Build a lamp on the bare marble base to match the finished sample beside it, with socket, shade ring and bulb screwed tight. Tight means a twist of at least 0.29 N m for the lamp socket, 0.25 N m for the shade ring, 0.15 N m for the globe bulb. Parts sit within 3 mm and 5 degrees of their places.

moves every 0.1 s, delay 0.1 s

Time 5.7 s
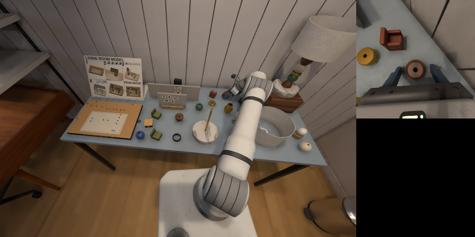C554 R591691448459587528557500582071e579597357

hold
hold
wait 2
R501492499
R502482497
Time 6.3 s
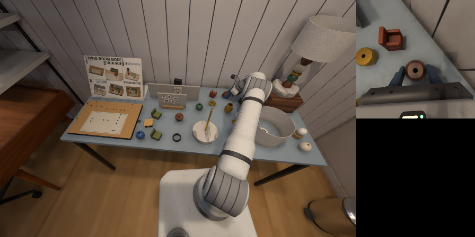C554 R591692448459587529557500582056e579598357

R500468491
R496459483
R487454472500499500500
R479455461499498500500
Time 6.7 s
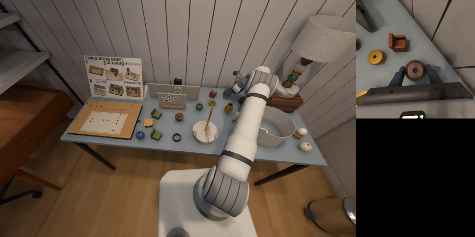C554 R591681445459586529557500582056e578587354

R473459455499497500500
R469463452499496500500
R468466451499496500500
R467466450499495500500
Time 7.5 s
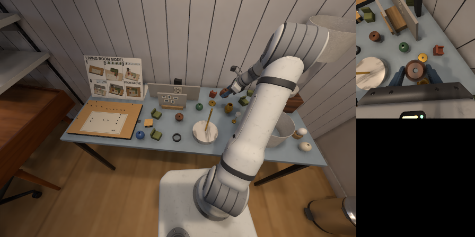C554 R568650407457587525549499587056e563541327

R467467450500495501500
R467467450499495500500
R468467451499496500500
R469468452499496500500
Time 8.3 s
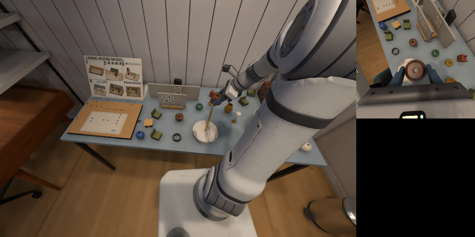C554 R544626368455587521541499591056e543520287

R491506486
R496509495500499500500
hold
hold
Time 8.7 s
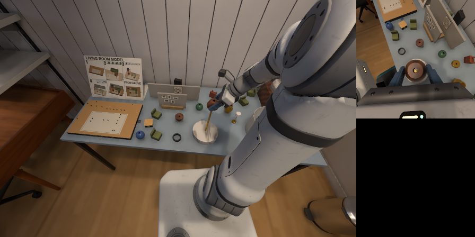C554 R540627361454587519539500592056e540519281

hold
R500500500
hold
R500502499
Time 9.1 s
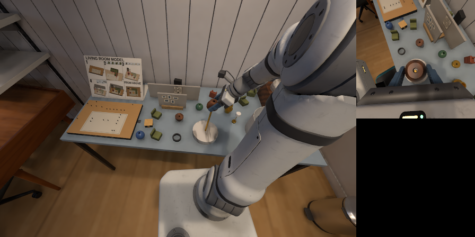C554 R539627361454587519539500592056e540519281

R501503498
R501503498
R501503498
R500504499
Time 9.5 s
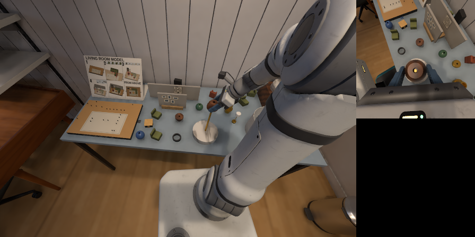C554 R540628361454587519539500592056e540519282

R500505500
R500505500
R500505500
R500504500
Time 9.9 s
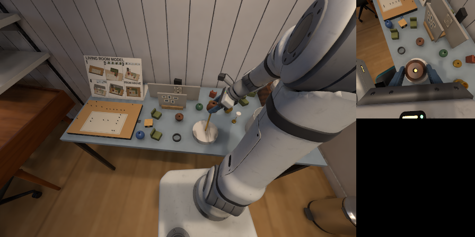C554 R540630361454587519539500592056e541519283

R500504500
R500505500
R500505500
hold
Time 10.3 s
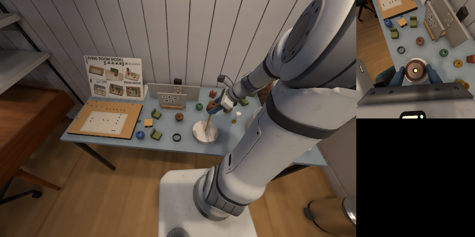C554 R540632361454587519539500592056e541519284

hold
hold
R501508499501500502500
R501519500501500504500
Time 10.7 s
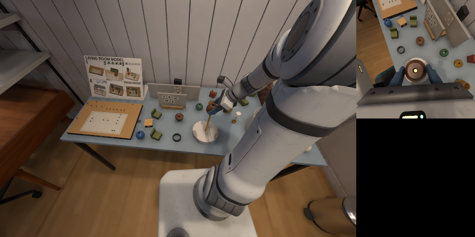C554 R540633361454587519539500592056e542519285

R501533500502500506500
R500541500503500507500
R501546500504500508500
R501548500504500509500
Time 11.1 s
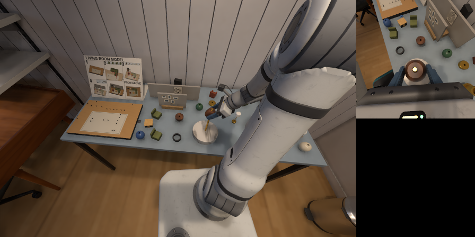C554 R540645361448582522539500592056e548522296

R501549500504500508500
R501548500503500505500
R501544500
R501539500500500501500
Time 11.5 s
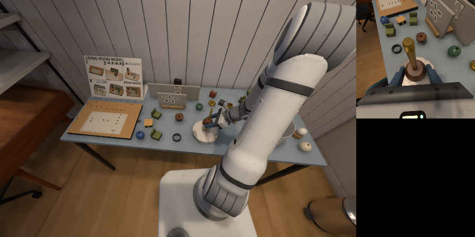C554 R539664361439575526539500592056e560533316

R502532500
R502526500
R501518500
R501512500500500500510
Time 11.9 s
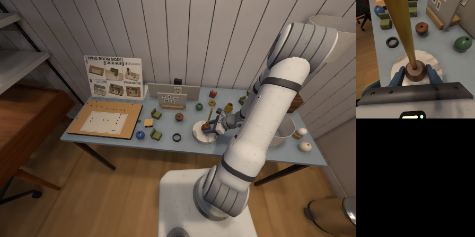C554 R540678361438574525538500592056e567544328

hold
hold
hold
hold
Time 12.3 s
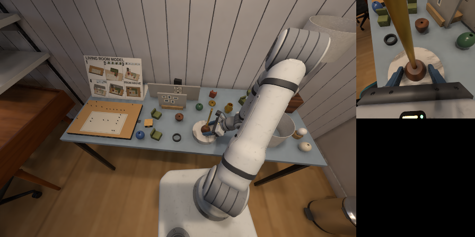C554 R540681361438574525538501592066e568546330

hold
R506495497500500500514
R514489495
R525480498
R531473507500500499500
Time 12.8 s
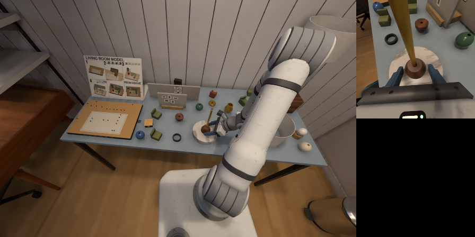C554 R542679360438574526539500592068e570545328

R527472528499499497500
R516476549498498496500
R505483563498497494500
R497488566498497493500
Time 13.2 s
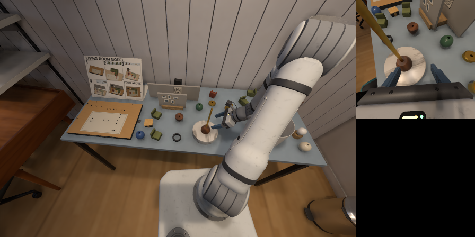C554 R552669370440576524537500593080e568540322

R489491565498497493500
R483494563497497493500
R478500556498498494500
R476505547499498495500
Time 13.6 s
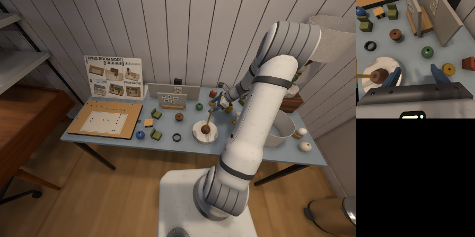C554 R549665396447583518533501594080e559544331

R479513533499498496500
R484519522500499497500
R491518511
R495513504
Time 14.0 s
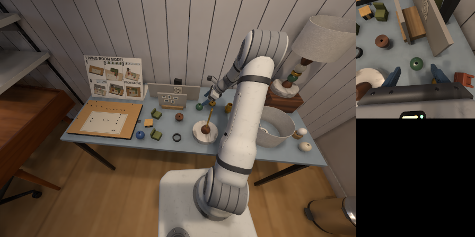C554 R541670411452587515530500595080e554551341

R498506500500500500500
hold
R500500500
hold
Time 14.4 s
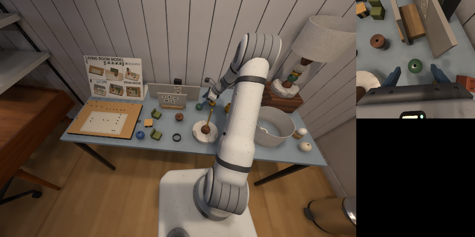C554 R539673412452587515530500595080e553553343

R500502500
R499509499
R497518499
R494526500
R493529501
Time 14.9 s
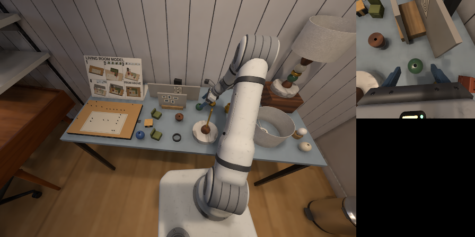C554 R539677412452587515530500595080e553555345

R493527501
R494521501500500500465
R496514501
R497509501
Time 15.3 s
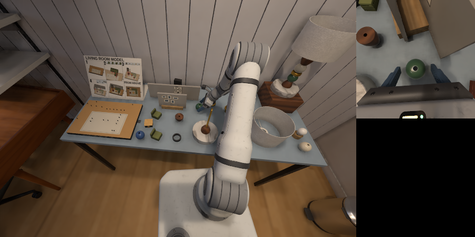C554 R536688412452587515530500595080e553561350

R499504501
hold
hold
hold
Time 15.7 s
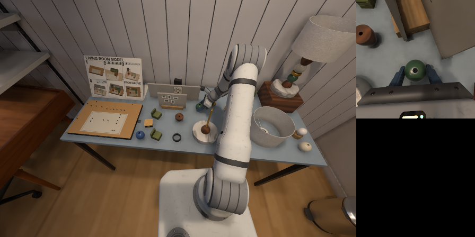C554 R535690413452587515530500595054e553563351

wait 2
R501492499
R503481497
R505465492
R505454485
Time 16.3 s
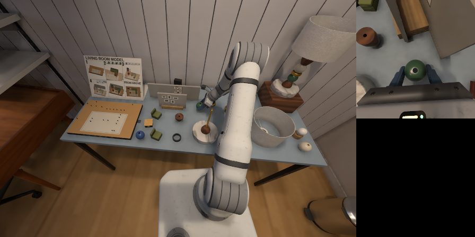C554 R536685412452587515530500595054e553561349

R505445475500499500500
R504443466500498500500
R503443459500498500500
R501445455
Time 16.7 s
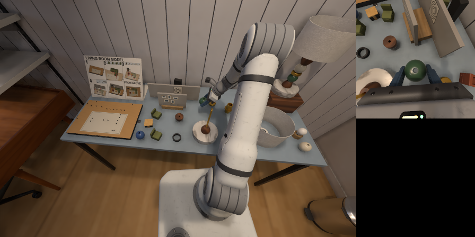C554 R538663401452587515529499596054e552545335

R501447453499498500500
R501447453499497500500
R502448453499497500500
R501449453499497500500
